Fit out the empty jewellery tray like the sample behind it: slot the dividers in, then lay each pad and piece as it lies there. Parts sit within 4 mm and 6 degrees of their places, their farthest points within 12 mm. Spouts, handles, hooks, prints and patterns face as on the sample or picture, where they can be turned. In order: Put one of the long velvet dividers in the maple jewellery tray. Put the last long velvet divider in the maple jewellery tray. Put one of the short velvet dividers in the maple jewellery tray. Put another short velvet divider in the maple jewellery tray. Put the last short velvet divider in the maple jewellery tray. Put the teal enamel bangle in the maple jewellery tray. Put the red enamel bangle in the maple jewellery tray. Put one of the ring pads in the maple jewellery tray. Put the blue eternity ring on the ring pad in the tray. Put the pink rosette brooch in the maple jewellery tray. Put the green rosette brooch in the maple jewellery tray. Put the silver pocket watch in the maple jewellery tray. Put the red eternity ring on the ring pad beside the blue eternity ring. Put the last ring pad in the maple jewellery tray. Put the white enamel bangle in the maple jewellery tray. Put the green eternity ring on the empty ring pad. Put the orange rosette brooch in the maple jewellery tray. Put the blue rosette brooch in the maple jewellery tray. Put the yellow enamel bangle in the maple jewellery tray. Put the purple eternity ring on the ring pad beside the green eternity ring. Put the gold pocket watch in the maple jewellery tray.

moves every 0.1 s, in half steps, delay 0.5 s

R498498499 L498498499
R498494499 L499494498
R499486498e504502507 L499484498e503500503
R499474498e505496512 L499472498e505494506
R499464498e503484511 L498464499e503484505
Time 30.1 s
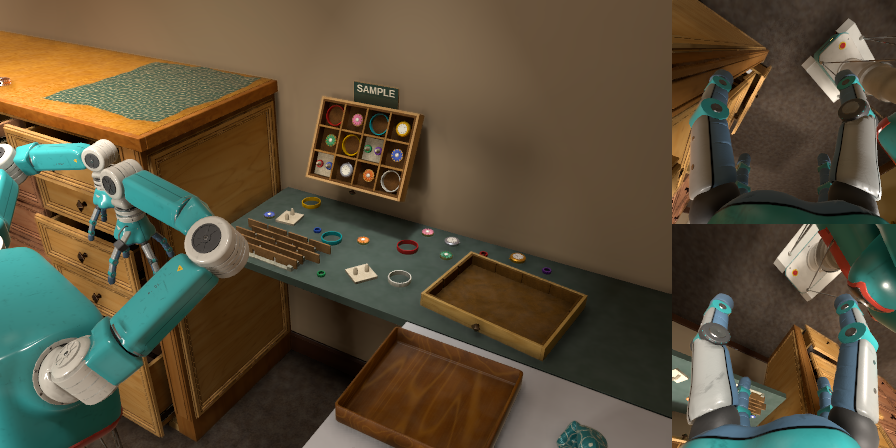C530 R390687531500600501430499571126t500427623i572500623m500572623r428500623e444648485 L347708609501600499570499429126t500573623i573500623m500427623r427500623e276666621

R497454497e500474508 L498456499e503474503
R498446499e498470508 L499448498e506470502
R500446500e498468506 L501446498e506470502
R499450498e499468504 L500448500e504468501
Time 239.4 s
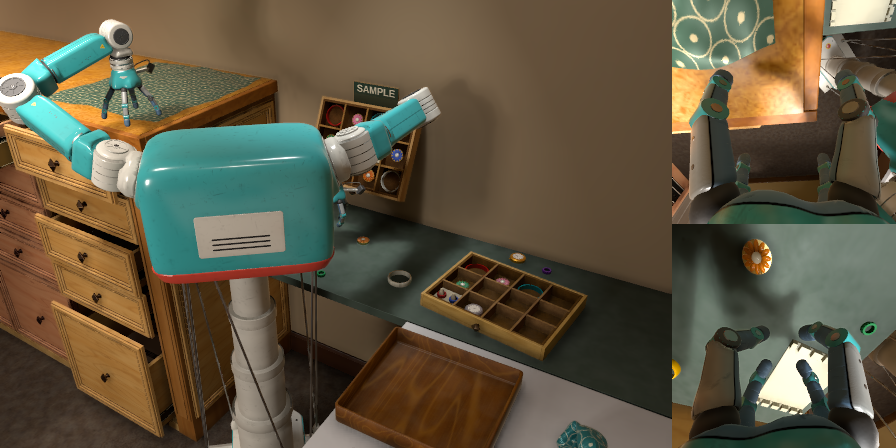C530 R495732657500600500421500438046t500470623i530500623m500530623r471500623e556640647 L358641650501600500599499512126t500573623i573500623m500427623r427500623e309614603

R498498501 B500502541
B500503529
hold
R502498499 L504496501
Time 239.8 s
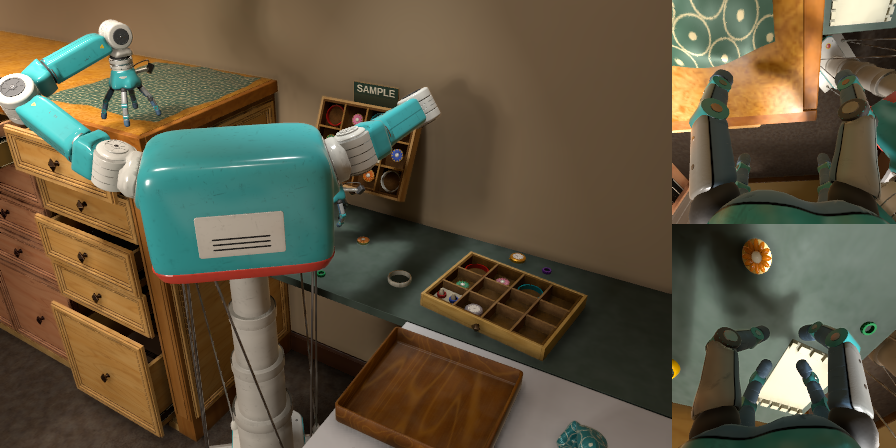C530 R493732659500600500423500436046t500470623i530500623m500530623r471500623e552640652 L356641647501600500599499515126t500573623i573500623m500427623r427500623e308614597

hold
L501496496
hold
hold
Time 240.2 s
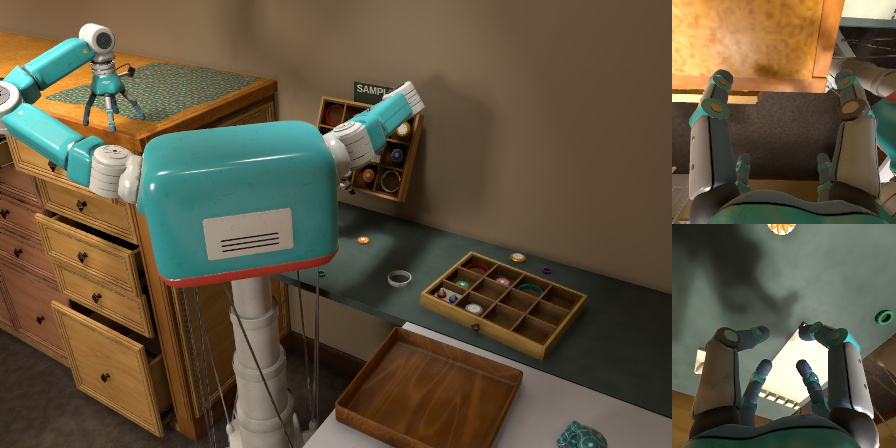C530 R484732664500600500430500429046t500470623i530500623m500530623r471500623e545640661 L349641639501600500597499525126t500573623i573500623m500427623r427500623e307614586

L501498498
hold
hold
R488498513500506500500t500504500i497500500m500497500r504500500 B500500500
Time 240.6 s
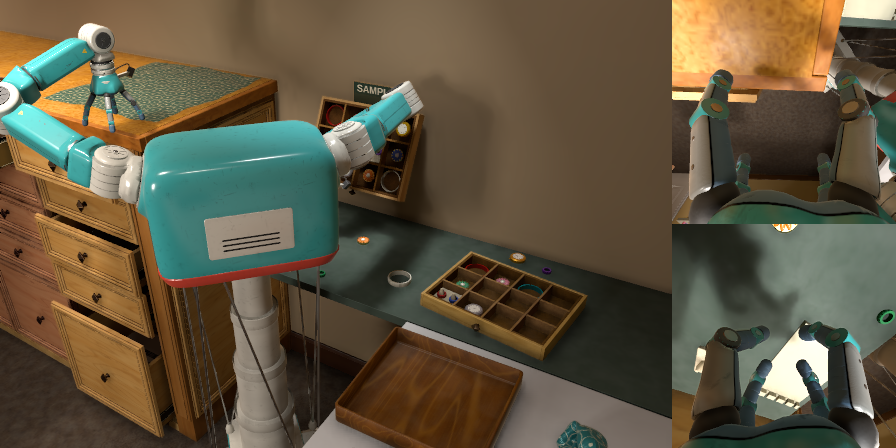C530 R484732664500600500430500429046t500470623i530500623m500530623r471500623e545640661 L349640639501600500597499525126t500573623i573500623m500427623r427500623e307614586

R475498528500512500500t500505500i495500500m500495500r505500500
R457498546500520500500t500505500r505500500
R447498560500526500500t500505500i495500500m500495500r505500500
R438496570500530500500t500503499i497500499m500497499r504500499
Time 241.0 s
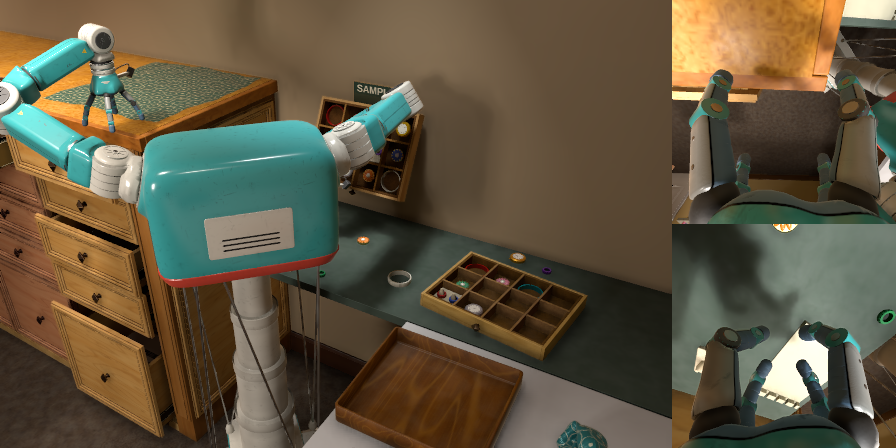C530 R484732664500600500430500429046t500470623i530500623m500530623r471500623e545640661 L349641639501600500597499525126t500573623i573500623m500427623r427500623e307614586

R435496575500532500500t500510496i485500494m500486494r515500494
R432498576500532500500t500503499i496500499m500496499r505500499
R433502574502532499500t500508497i488500496m500488496r512500495e424520518
R439510568502530499500t500496502i505500503m500505503r493500503e423524513
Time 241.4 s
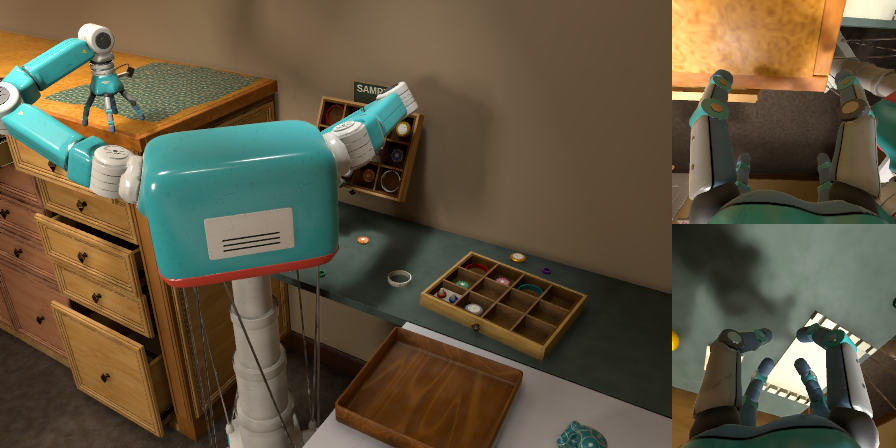C530 R477732672500600500422500437037t500475623i526500623m500526623r475500623e538642665 L349641639501600500597499525126t500573623i573500623m500427623r427500623e307614586

R448520558502526501500e431528507
R466528538500518500500
R484530520500510500500
R495518509
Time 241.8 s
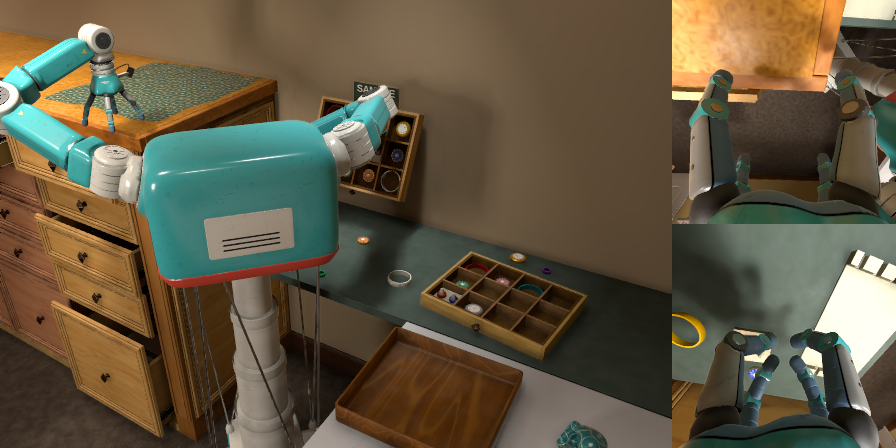C530 R463732688500600499409500458022t500482621i517500621m500517620r484500621e522647669 L349641639501600500597499525126t500573623i573500623m500427623r427500623e307614586

R499504502
hold
R501498498
hold
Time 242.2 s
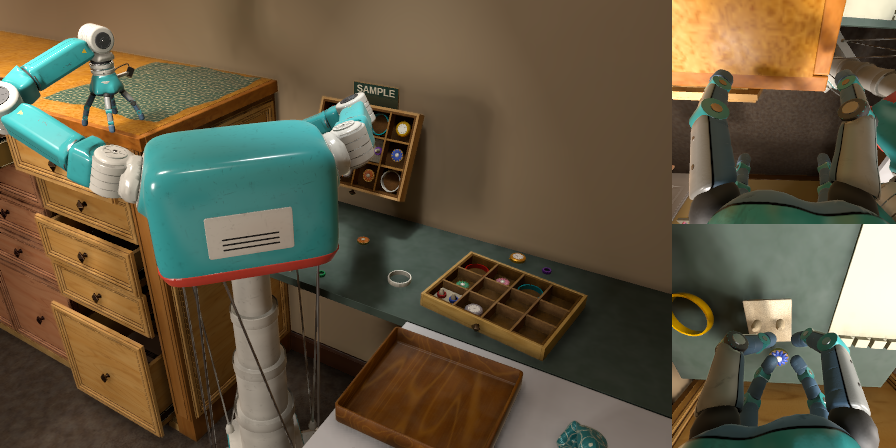C530 R453737699501600499404500473029t500479623i521500623m500521623r479500623e510653670 L349641639501600500597499525126t500573623i573500623m500427623r427500623e307614586

hold
hold
R501500498
R502504499
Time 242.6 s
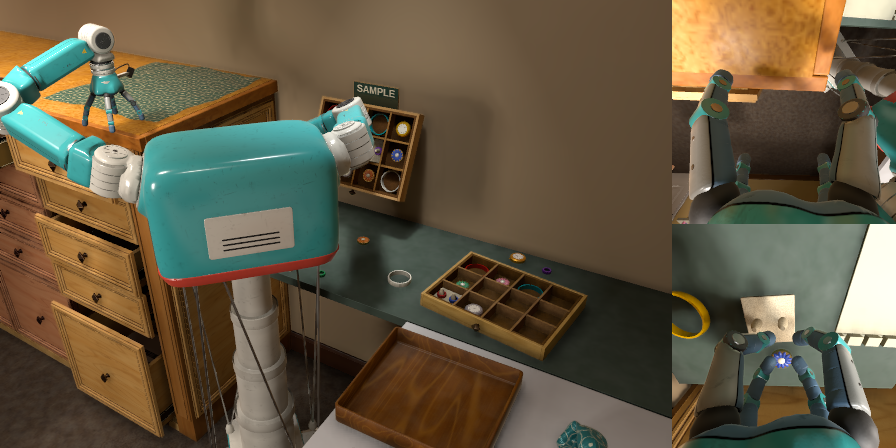C530 R453739700500600499403500474030t500478623i522500623m500522623r478500623e510654670 L349641639501600500597499525126t500573623i573500623m500427623r427500623e307614586

R502508499
R502508501502500501500
R502508501
R502508501
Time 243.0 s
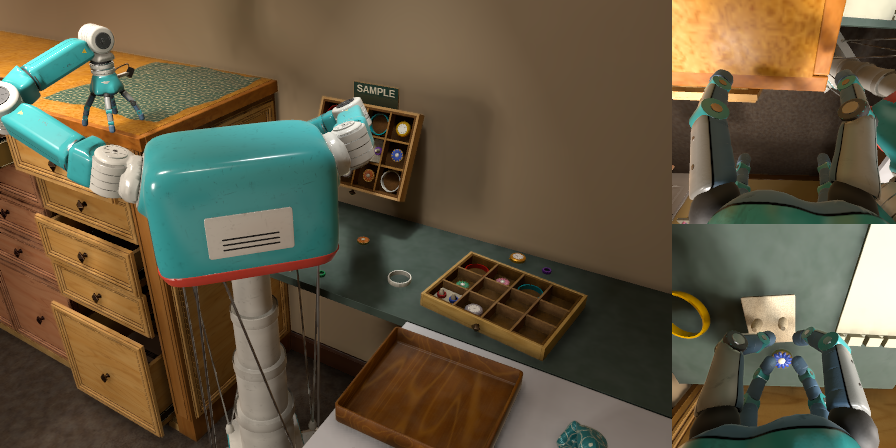C530 R453739700500600500403500474030t500478623i522500623m500522623r478500623e510654670 L349641639501600500597499525126t500573623i573500623m500427623r427500623e307614586

R501508498
R501508498
R501508498
R501508498
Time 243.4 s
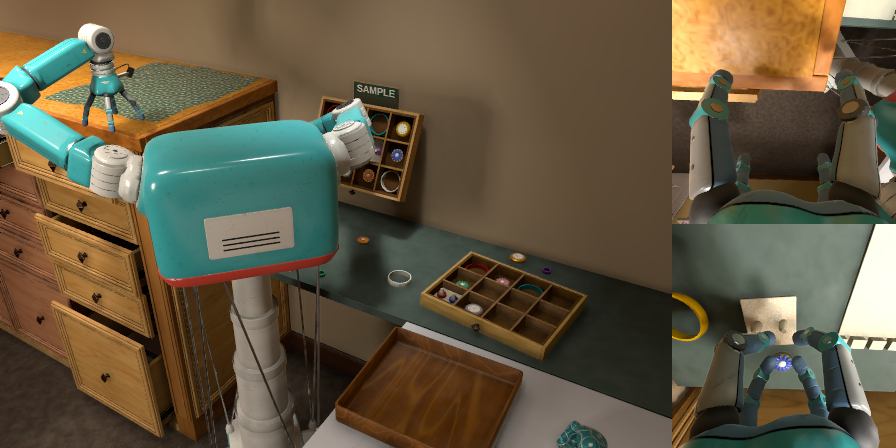C530 R453741700500600500403500474030t500478623i522500623m500522623r478500623e510655670 L349641639501600500597499525126t500573623i573500623m500427623r427500623e307614586

R501508498
R500508500
R500508500
R501510498
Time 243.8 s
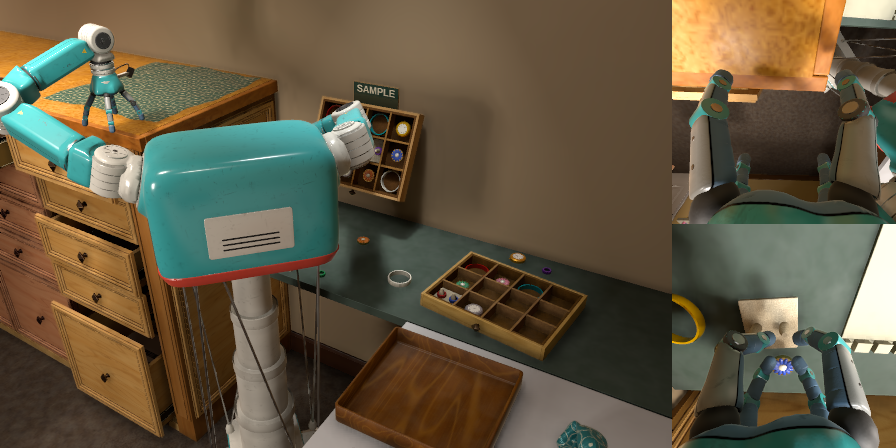C530 R453744700500600500403500474030t500478623i522500623m500522623r478500623e509657670 L349641639501600500597499525126t500573623i573500623m500427623r427500623e307614586

R501510498
R501508498
R501506498
R501508498
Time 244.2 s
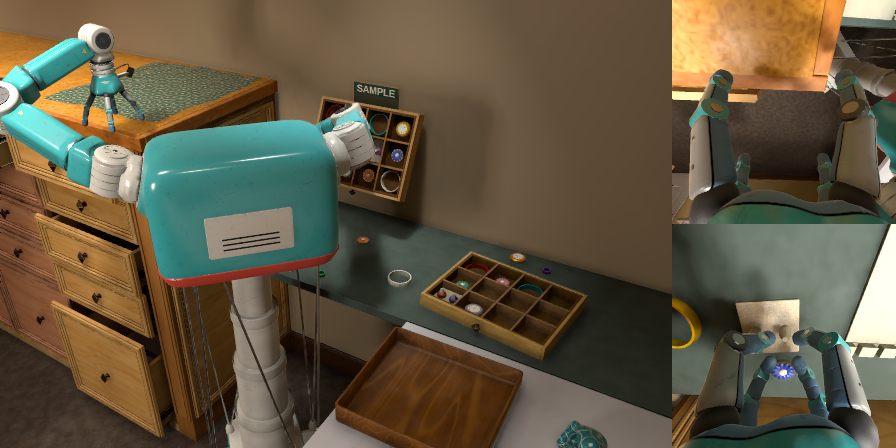C530 R453746701500600500403500474030t500478623i522500623m500522623r478500623e509659669 L349641639501600500597499525126t500573623i573500623m500427623r427500623e307614586

R501508498
hold
hold
Ri499500500r501500500
